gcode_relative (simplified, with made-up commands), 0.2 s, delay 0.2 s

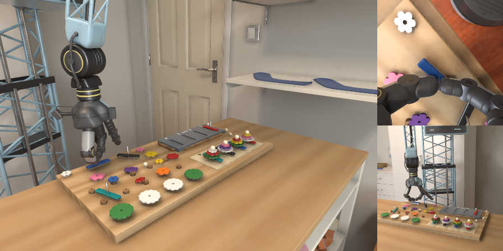R 444 -207 48, 0 0 -100, -33 95 0, 0, tips 0 -14 157, 30 116 165, 0 9 159, -30 116 165. Camera 895 -757 373, -28 90 -32, 95 30 -1

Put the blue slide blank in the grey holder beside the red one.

G91 G1 X6.8 Y9.3 Z16.6 A0.0 B0.0 C-2.8 S0.0
